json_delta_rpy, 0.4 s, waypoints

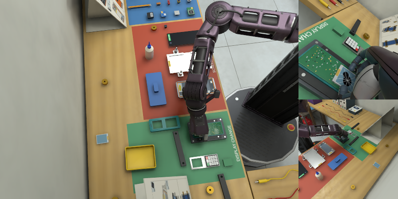R 434 -321 19, -8 9 -99, 77 64 0, 19, tips 14 17 91, 14 61 92, 5 37 56, -8 34 51, -18 33 46. Base. Camera 729 -368 901, -31 -20 -93, -53 85 -1

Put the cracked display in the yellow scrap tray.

{"arm": {"position": {"x": 0.0, "y": 0.0, "z": 8.0}, "rotation": {"roll": 0.0, "pitch": 0.3, "yaw": 0.1}, "grip": 0.05, "thumb": {"thumb_x": 0.0, "thumb_y": 7.0, "thumb_z": -2.1}, "index": {"index_x": 1.0, "index_y": -7.8, "index_z": -2.4}, "middle": {"middle_x": 0.0, "middle_y": 1.0, "middle_z": -3.1}, "ring": {"ring_x": -0.6, "ring_y": 0.9, "ring_z": -3.2}, "little": {"little_x": -0.2, "little_y": 1.0, "little_z": -2.0}}, "base": {"forward": -0.4, "left": -0.2, "turn_left": 0.0}}
